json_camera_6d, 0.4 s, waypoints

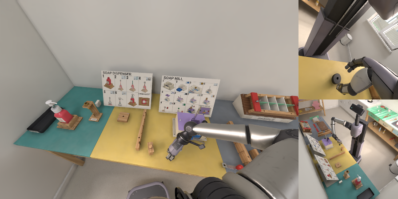R 138 314 567, 0 70 72, -80 44 -42, 43, tips 12 12 104, 20 67 105, 6 67 105, -8 34 55. Base. Head -12 46. Camera 681, 0 -70 -72
{"arm": {"position": [0.138, 0.314, 0.567], "rotation": [0.605, 0.571, -0.555, -0.797, 0.436, -0.419], "gripper": 0.043, "thumb": [0.012, 0.012, 0.104], "index": [0.020, 0.067, 0.105], "middle": [0.006, 0.067, 0.105], "ring": [-0.008, 0.034, 0.055]}, "base": [0.000, 0.000, 0.000], "head": [-0.202, 0.800]}

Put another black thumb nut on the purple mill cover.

{"arm": {"position": [0.136, 0.341, 0.596], "rotation": [0.604, 0.571, -0.556, -0.797, 0.435, -0.419], "gripper": 0.043, "thumb": [0.012, 0.012, 0.104], "index": [0.020, 0.067, 0.105], "middle": [0.006, 0.067, 0.105], "ring": [-0.008, 0.034, 0.055]}, "base": [0.000, 0.000, 0.000], "head": [-0.202, 0.800]}
